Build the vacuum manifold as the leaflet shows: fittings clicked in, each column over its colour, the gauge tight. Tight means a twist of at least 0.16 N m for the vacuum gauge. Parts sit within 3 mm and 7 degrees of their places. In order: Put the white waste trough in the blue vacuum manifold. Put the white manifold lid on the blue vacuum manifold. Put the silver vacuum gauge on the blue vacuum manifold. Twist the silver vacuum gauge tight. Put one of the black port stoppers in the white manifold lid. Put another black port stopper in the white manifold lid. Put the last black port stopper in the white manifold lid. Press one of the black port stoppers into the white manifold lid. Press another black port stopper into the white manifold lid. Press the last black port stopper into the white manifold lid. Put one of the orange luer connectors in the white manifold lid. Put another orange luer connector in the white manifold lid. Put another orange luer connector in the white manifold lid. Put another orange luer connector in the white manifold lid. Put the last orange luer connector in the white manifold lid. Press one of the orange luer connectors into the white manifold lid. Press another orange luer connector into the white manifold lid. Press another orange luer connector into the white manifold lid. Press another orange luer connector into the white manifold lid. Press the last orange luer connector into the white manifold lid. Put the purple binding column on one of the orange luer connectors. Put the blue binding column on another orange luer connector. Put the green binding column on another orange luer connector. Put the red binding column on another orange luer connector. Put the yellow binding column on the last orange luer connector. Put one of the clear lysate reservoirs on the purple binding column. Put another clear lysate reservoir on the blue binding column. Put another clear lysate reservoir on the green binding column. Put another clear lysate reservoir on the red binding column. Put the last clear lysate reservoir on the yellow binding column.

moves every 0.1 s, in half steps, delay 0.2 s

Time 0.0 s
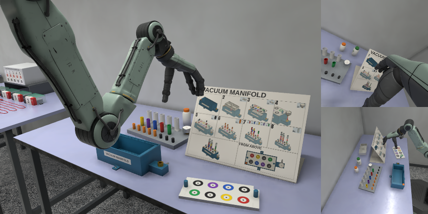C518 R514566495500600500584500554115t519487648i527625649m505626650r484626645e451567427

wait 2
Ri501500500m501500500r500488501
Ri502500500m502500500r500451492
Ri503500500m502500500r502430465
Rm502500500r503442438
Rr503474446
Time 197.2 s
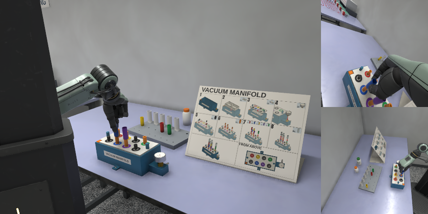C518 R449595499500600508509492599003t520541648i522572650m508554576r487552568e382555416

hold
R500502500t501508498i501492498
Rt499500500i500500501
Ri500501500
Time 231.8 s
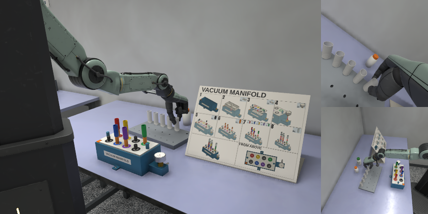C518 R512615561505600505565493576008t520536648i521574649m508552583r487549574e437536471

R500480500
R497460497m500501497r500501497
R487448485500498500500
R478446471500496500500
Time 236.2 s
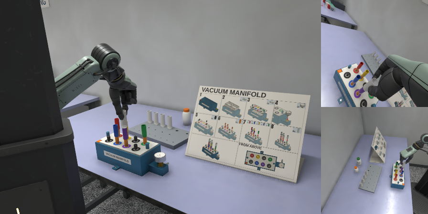C518 R459579492501600504524496597009t520537648i521574649m508554576r487552567e387556421

R499502499t499500500i500499500
Rt500499500i500501500
R500500500
Rt500499500i500501500
R501498501
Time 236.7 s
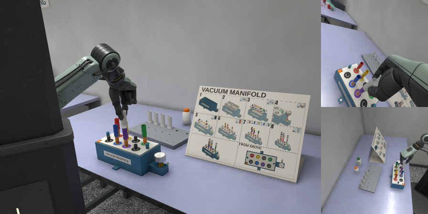C518 R459579492501600504524495597011t520535648i521576650m508554576r487552567e387556420

R500498500t500495500i499505500m500500501r500500501
R500494500t500493500i499507500m500501504r500498505
R500478500t500495500m500498508r500496508
R501458501i500504500m500498509r500497508
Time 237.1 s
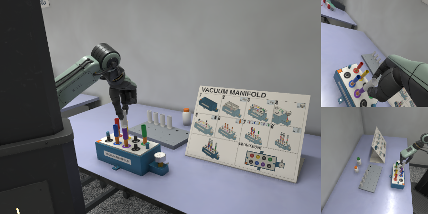C518 R459579492501600504524496597018t520530648i520581650m508554577r487552569e387556421

R503436508m500499507r500499506
R509420520m500501504r500500505
R525424543500504500500m500500503
R539440567500510500500
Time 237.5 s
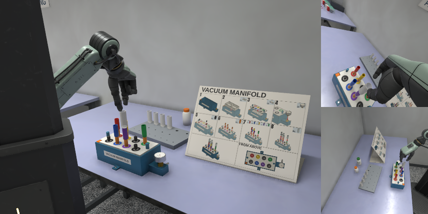C518 R460565494501600505524495597022t519528648i520585650m508553587r487549578e395556425

R548462584500512500500m500500502
R551478592501512501500
R551490592503512500500
R552498593501512499500
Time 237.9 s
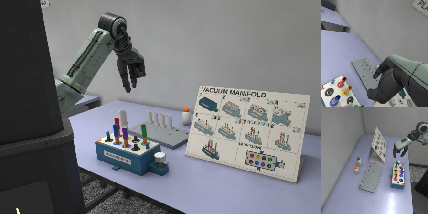C518 R470556511501600504532496595022t519528648i520585650m508553589r487549579e412554438

R551506592501512499500
R552510593503514497500
R552514593503514497500
R552520590504512498500
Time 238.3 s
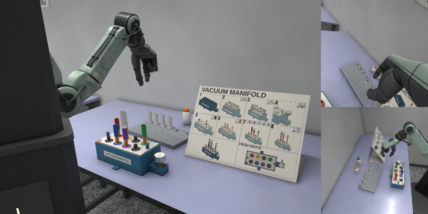C518 R482556532502600504541496591022t519528648i520585650m508553589r487549579e422550451

R549530588504512498500
R548540583503514497500
R545554578503514497500
R540568571503512497500
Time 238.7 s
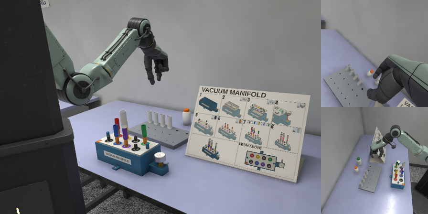C518 R492561549502600504548495587022t519528648i520585650m508553589r487549579e428545460

R534582557503512497500
R527592547503512497500
R521598533503510497500
R515598522503506497500
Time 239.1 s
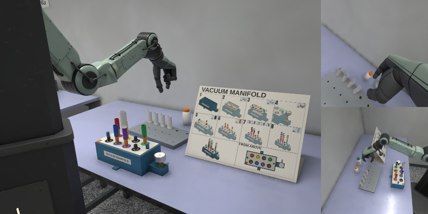C518 R501579565503600504557495582022t519528648i520585650m508553589r487549580e432539470

R507592513
R504578507
R501564501
R500552497
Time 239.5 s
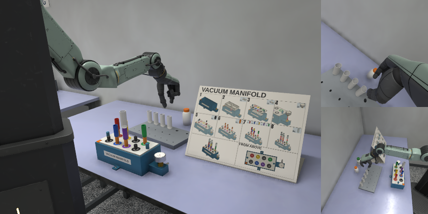C518 R503598570503600505559494580022t519528648i520585650m508553589r487549580e433537472

R500536497
R500522497
R500512497
hold
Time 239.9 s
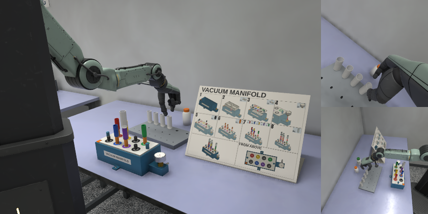C518 R503606569504600505559493580022t519528648i520585650m508553589r487549580e434537473

R500500500
hold
R500502500
R500512500
R500522500
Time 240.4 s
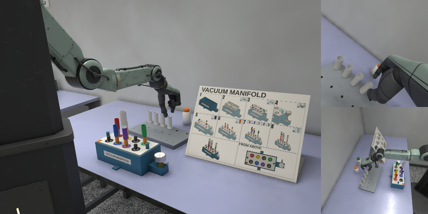C518 R503607569504600505559493580022t519528648i520585650m508553589r487549580e434537473

R499526499
R499526499
R500520500
R500514500
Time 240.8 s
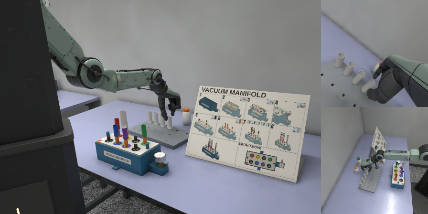C518 R503613569504600505559493580022t519528648i520585650m508553589r487549580e435536474

R500508500
hold
hold
hold
